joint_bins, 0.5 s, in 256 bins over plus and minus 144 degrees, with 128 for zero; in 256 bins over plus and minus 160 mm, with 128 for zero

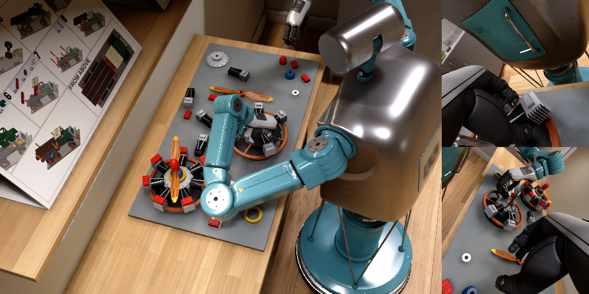R joints 95 61 -56 115 117 -83 -27, 420 -197 215, -1 1 -100, 7 100 1, 38, tips 15 20 124, 21 73 126, 4 74 126. L joints 73 50 -55 125 114 -90 -51, 330 153 96, -4 3 -100, 60 80 0, 27, tips 15 -26 124, 21 -68 125, 4 -68 125. Torso joints 211. Base. Camera -181 997 1427, 38 -46 -81, -83 -56 -7

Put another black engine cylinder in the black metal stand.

128 128 128 128 128 128 128 102 128 128 128 128 128 128 128 128 128 127 128 127 127 127 128 127 31 128 128 128 128 128 128 128 128 128 128 128 128 128
